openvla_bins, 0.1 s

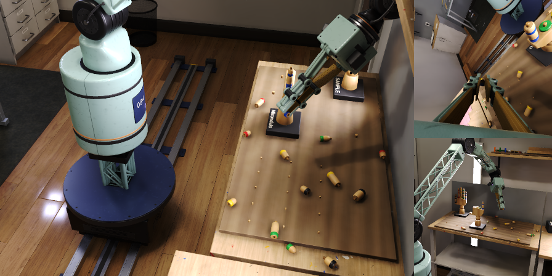R 208 -84 1187, -67 70 25, 62 34 71, 13. Base. Camera 917, 0 -77 -64

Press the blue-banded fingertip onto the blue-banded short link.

127 116 131 133 101 130 0 128 128 128
